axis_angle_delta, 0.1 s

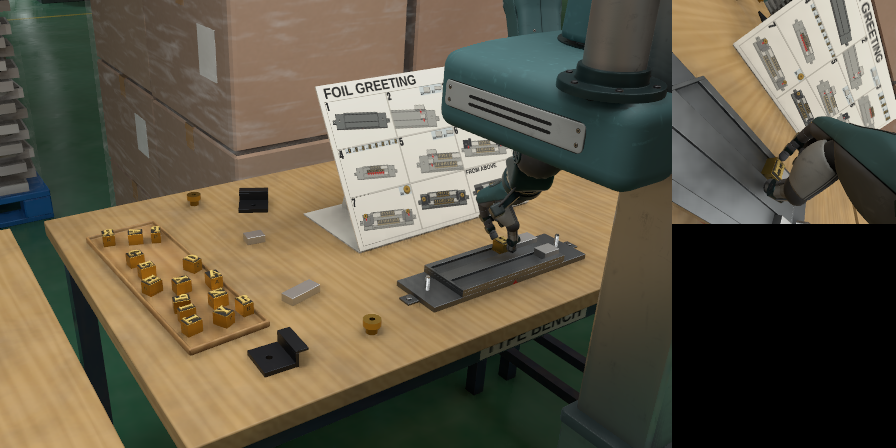R 334 -148 892, -3 -29 -96, 99 -12 0, 20, tips 15 23 124, 15 71 126, 7 44 74. Base. Camera -449 706 1450, 76 -49 -43, -54 -84 1

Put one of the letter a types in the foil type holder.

position: 0.0 0.0 0.6; rotation: 0.70 -0.38 0.60 0.1; gripper: 2.0; thumb: 0.0 0.0 0.0; index: 0.0 0.1 -0.1; middle: 0.0 -0.1 0.0
base: 0.0 0.0 0.0
